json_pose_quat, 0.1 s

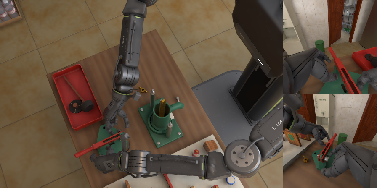R 622 7 64, -2 61 -79, 100 3 0, 27, tips 13 12 104, 12 67 105, 5 37 62, -8 34 56, -18 33 50. L 712 56 65, 2 -62 -79, -100 -3 0, 24, tips 13 -14 105, 13 -65 105, 5 -37 62, -8 -34 55, -18 -32 50. Base. Camera 664 347 1148, -14 -36 -92, -90 43 -3
{"right": {"position": [0.622, 0.007, 0.064], "rotation": [0.233, -0.658, -0.680, -0.226], "gripper": 0.027, "thumb": [0.013, 0.012, 0.104], "index": [0.012, 0.067, 0.105], "middle": [0.005, 0.037, 0.062], "ring": [-0.008, 0.034, 0.056], "little": [-0.018, 0.033, 0.050]}, "left": {"position": [0.712, 0.056, 0.065], "rotation": [0.228, 0.680, -0.657, 0.233], "gripper": 0.024, "thumb": [0.013, -0.014, 0.105], "index": [0.013, -0.065, 0.105], "middle": [0.005, -0.037, 0.062], "ring": [-0.008, -0.034, 0.055], "little": [-0.018, -0.032, 0.050]}, "base": [0.000, 0.000, 0.000]}

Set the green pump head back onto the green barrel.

{"right": {"position": [0.622, 0.011, 0.059], "gripper": 0.025, "thumb": [0.013, 0.015, 0.104], "index": [0.012, 0.065, 0.105], "middle": [0.005, 0.036, 0.061]}, "left": {"position": [0.712, 0.051, 0.059], "gripper": 0.021, "thumb": [0.013, -0.018, 0.105], "index": [0.013, -0.063, 0.105], "middle": [0.005, -0.037, 0.063]}}
